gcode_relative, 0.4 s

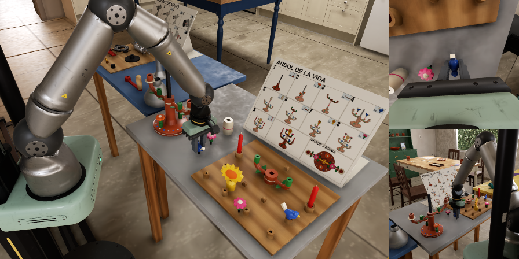R 480 142 833, -3 6 -100, -88 -47 0, 21. Base. Camera 372 -649 1514, 9 79 -60, 99 -12 -1

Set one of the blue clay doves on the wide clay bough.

G91 G1 X-6.3 Y0.6 Z35.7 A0.0 B0.0 C0.0 S16.7
